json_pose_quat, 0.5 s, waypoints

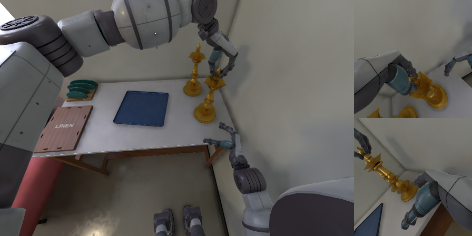R 438 -248 89, 74 57 -35, 58 -81 -8, 119, tips 21 -14 152, 30 130 154, 6 130 155. L 626 -261 321, 1 0 -100, 11 99 0, 15, tips 21 -39 153, 34 -72 154, 9 -76 154. Camera 177 -10 650, 56 -8 -82, -13 -99 0
{"right": {"position": [0.438, -0.248, 0.089], "rotation": [0.204, -0.790, -0.230, -0.531], "gripper": 0.119, "thumb": [0.021, -0.014, 0.152], "index": [0.030, 0.130, 0.154], "middle": [0.006, 0.130, 0.155]}, "left": {"position": [0.626, -0.261, 0.321], "rotation": [0.004, 0.054, 0.999, -0.002], "gripper": 0.015, "thumb": [0.021, -0.039, 0.153], "index": [0.034, -0.072, 0.154], "middle": [0.009, -0.076, 0.154]}}

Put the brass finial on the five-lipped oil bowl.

{"right": {"position": [0.438, -0.248, 0.090], "rotation": [0.204, -0.789, -0.230, -0.531]}, "left": {"position": [0.627, -0.261, 0.319], "rotation": [-0.001, 0.070, 0.998, 0.002], "gripper": 0.000, "thumb": [0.022, -0.042, 0.153], "index": [0.034, -0.070, 0.153], "middle": [0.009, -0.074, 0.154]}}
